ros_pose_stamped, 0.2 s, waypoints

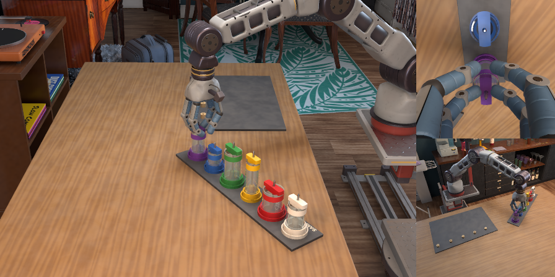R 949 305 105, 0 0 -100, 83 56 1, 10, tips 18 -13 147, 18 13 146, -18 14 146, -18 -14 146. Base. Camera 943 1577 772, -1 -88 -48, -100 0 1
pose: {position: {x: 0.9491, y: 0.3049, z: 0.1051}, orientation: {x: 0.468, y: 0.884, z: 0.003, w: 0.001}}
gripper: {position: 0.0102}
thumb: {thumb_x: 0.0185, thumb_y: -0.0129, thumb_z: 0.1468}
index: {index_x: 0.0184, index_y: 0.0133, index_z: 0.1465}
middle: {middle_x: -0.0184, middle_y: 0.0137, middle_z: 0.1457}
ring: {ring_x: -0.0184, ring_y: -0.0137, ring_z: 0.1458}
base: {forward: 0.0000, left: 0.0000, turn_left: 0.000}

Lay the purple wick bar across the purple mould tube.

pose: {position: {x: 0.9491, y: 0.3049, z: 0.1021}, orientation: {x: 0.468, y: 0.884, z: 0.003, w: 0.001}}
gripper: {position: 0.0098}
thumb: {thumb_x: 0.0184, thumb_y: -0.0129, thumb_z: 0.1461}
index: {index_x: 0.0184, index_y: 0.0138, index_z: 0.1467}
middle: {middle_x: -0.0184, middle_y: 0.0077, middle_z: 0.1437}
ring: {ring_x: -0.0184, ring_y: -0.0076, ring_z: 0.1438}
base: {forward: 0.0000, left: 0.0002, turn_left: 0.000}
